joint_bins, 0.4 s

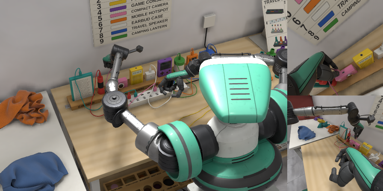R joints 105 47 -93 113 105 -41 33, 443 35 173, -37 43 -82, 77 64 -1, 10, tips 18 29 106, 18 65 108, 7 43 74, -10 40 66, -21 39 60. L joints 99 24 -86 53 67 -60 35, 748 160 127, 1 -1 -100, -100 -1 -1, 0, tips 14 -38 125, 16 -56 126, 7 -44 67, -10 -42 59, -22 -40 54. Torso joints 199. Base. Camera -657 651 1324, 67 -31 -67, -41 -91 1

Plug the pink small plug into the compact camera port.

128 128 128 128 128 128 128 28 128 128 128 128 128 128 128 128 128 128 128 128 128 128 128 122 134 127 142 110 132 177 0 128 128 128 128 128 128 128 128 128 128 128 128 128 128 128 128 128 128 128
